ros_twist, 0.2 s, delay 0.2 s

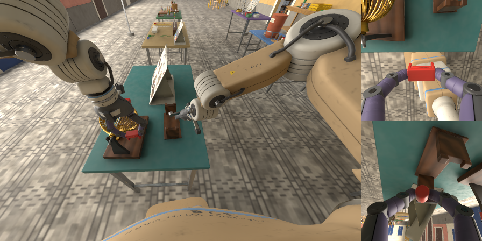R 494 -91 164, 63 12 -77, -20 98 -1, 16, tips 0 -16 146, 0 17 146. L 351 112 260, -1 -11 -99, -6 -99 11, 36, tips 0 26 145, 0 -26 146. Base. Camera 98 -11 593, 64 -10 -76, -16 -99 0

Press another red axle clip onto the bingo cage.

right_twist: {linear: {x: 0.000, y: 0.000, z: 0.000}, angular: {x: 0.00, y: 0.00, z: 0.00}}
right_gripper: {position: 0.001}
right_thumb: {thumb_x: 0.000, thumb_y: 0.000, thumb_z: 0.000}
right_index: {index_x: 0.000, index_y: 0.000, index_z: 0.000}
left_twist: {linear: {x: -0.001, y: 0.000, z: 0.000}, angular: {x: 0.00, y: 0.00, z: 0.00}}
left_gripper: {position: 0.021}
left_thumb: {thumb_x: 0.000, thumb_y: 0.000, thumb_z: 0.000}
left_index: {index_x: 0.000, index_y: 0.000, index_z: 0.000}
cmd_vel: {linear: {x: 0.039, y: 0.205}, angular: {z: -0.17}}
